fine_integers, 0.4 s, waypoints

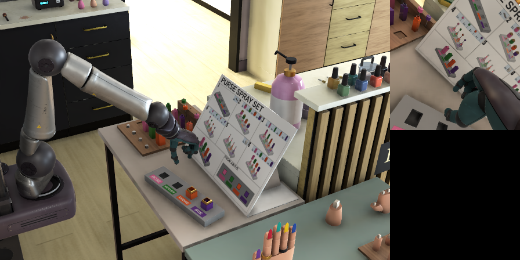R 514 -96 99, -1 0 -100, 98 19 -1, 24, tips 15 20 124, 15 74 125, 6 43 74, -10 40 64, -21 39 58. Base. Camera -84 -1344 1033, 39 76 -51, 89 -45 1
51374,-9580,9887,-19903,-24236,144,2382,1473,1956,12407,1502,7350,12546,639,4325,7364,-999,4028,6396,-2120,3907,5829,0,0,0

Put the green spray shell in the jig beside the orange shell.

53688,1569,10095,-20492,-23725,20,2385,1483,1915,12415,1493,7318,12542,572,4372,7339,-999,4028,6596,-2153,3910,5972,-8,4,-1
